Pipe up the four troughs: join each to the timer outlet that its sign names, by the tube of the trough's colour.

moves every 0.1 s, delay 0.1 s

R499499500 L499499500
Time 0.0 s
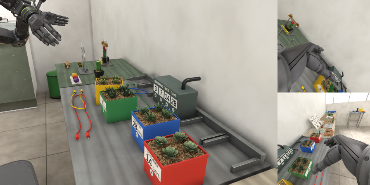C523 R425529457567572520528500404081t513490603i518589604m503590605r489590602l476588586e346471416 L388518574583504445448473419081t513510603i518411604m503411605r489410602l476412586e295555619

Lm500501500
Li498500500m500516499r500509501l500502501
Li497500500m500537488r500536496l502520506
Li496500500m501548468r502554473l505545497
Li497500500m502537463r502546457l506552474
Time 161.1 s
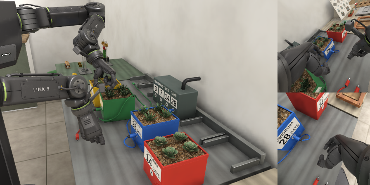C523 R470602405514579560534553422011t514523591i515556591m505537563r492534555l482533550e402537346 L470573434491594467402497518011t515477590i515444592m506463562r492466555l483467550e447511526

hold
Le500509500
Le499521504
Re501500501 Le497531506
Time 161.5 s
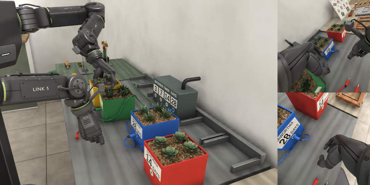C523 R470602405514579560534553422011t514523591i515556591m505537563r492534555l482533550e402537346 L469573434491594467402497518011t515477590i515444592m506463562r492466555l483467550e447511526

Le495536506
Le495535503
Le494534503
Le493535501
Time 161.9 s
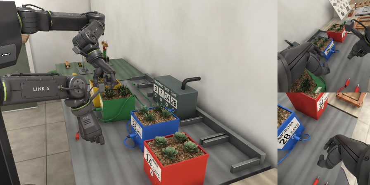C523 R470602405514579560534553422011t514523591i515556591m505537563r492534555l482533550e402537346 L470573434491594467402497518011t515477590i515444592m506463562r492466555l483467550e446522528

Le492536500
Le491537498
Le490538496
Le489540493
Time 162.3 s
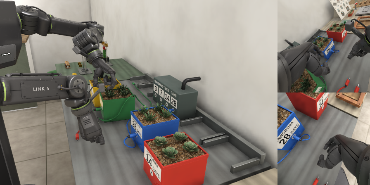C523 R470602405514579560534553422011t514523591i515556591m505537563r492534555l482533550e402537346 L470573434491594467402497518011t515477590i515444592m506463562r492466555l483467550e443534529

L495503500499500500500e488534496
L487511502498502499500e487521504
L479519504497506499500e485508514
L475524506496512499500e483499521
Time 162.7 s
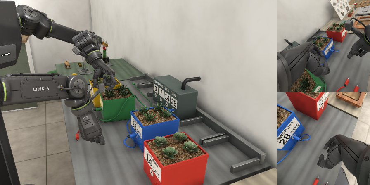C523 R470602405514579560534553422011t514523591i515556591m505537563r492534555l482533550e402537346 L468574434491594467402497519011t515477590i515444592m506463562r492466555l483467550e439546528

L473528506496513500500
L471534507495506500500
L471536506495495501500
L476533505496486500500
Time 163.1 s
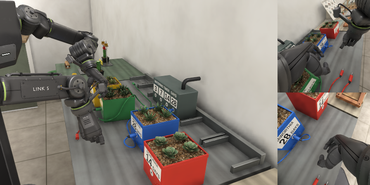C523 R470602405514579560534553422011t514523591i515556591m505537563r492534555l482533550e402537346 L459584436487592463405499531011t515477590i515444592m506463562r492466555l483467550e432546535

L482527503497480500500
L487522502499478500500
L489520501499477500500
L490518497498479499500e474545481
